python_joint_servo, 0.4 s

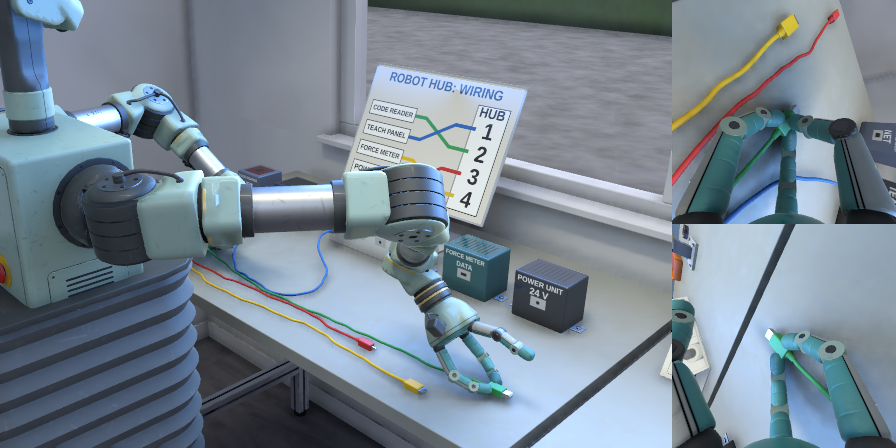R joints 97 43 -135 93 -151 107 114, 495 -493 16, 0 -74 -67, 0 67 -74, 69, tips 0 -101 135, 13 -2 144, -14 -1 144. L joints 92 21 -126 100 -153 127 120, 488 279 16, 10 74 -67, 9 66 74, 11, tips 0 14 143, 13 0 143, -13 0 144. Torso joints 369. Base. Camera -386 -1049 692, 65 67 -37, 72 -70 0
right.servo_j([1.694, 0.753, -2.360, 1.630, -2.642, 1.874, 1.994])
right.gripper.move(0.069)
right.move_thumb(0.000, -0.101, 0.135)
right.move_index(0.013, -0.002, 0.144)
right.move_middle(-0.014, -0.001, 0.144)
left.servo_j([1.607, 0.364, -2.196, 1.745, -2.670, 2.209, 2.101])
left.gripper.move(0.011)
left.move_thumb(0.000, 0.014, 0.143)
left.move_index(0.013, 0.000, 0.143)
left.move_middle(-0.013, 0.000, 0.144)
torso.move(0.369)
base.move(0.000, 0.000, 0.000)

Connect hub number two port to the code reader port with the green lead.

right.servo_j([1.695, 0.754, -2.360, 1.632, -2.643, 1.875, 1.995])
right.gripper.move(0.071)
right.move_thumb(0.000, -0.101, 0.134)
right.move_index(-0.014, -0.004, 0.128)
right.move_middle(0.014, -0.005, 0.127)
left.servo_j([1.607, 0.367, -2.195, 1.748, -2.670, 2.208, 2.102])
left.gripper.move(0.042)
left.move_thumb(0.000, 0.065, 0.149)
left.move_index(-0.014, 0.003, 0.127)
left.move_middle(0.014, 0.004, 0.128)
